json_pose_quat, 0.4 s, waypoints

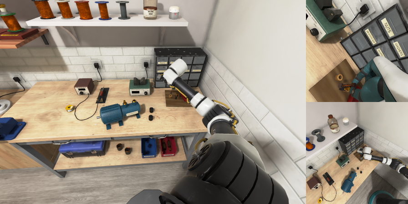R 442 -661 959, -15 -20 -97, 85 -53 -3, 0, tips 15 35 124, 17 56 126, 7 45 64, -10 43 56, -22 42 51. Base. Head -46 42. Camera 64 -67 1465, 50 -53 -68, -72 -70 2
{"arm": {"position": [0.442, -0.661, 0.959], "rotation": [0.049, 0.866, 0.484, -0.117], "gripper": 0.000, "thumb": [0.015, 0.035, 0.124], "index": [0.017, 0.056, 0.126], "middle": [0.007, 0.045, 0.064], "ring": [-0.010, 0.043, 0.056], "little": [-0.022, 0.042, 0.051]}, "base": [0.000, 0.000, 0.000], "head": [-0.799, 0.728]}

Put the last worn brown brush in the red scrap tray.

{"arm": {"position": [0.399, -0.746, 0.934], "rotation": [0.050, 0.889, 0.450, -0.075], "thumb": [0.016, 0.041, 0.122], "index": [0.017, 0.048, 0.123], "middle": [0.007, 0.045, 0.063], "ring": [-0.010, 0.043, 0.057], "little": [-0.021, 0.042, 0.051]}}
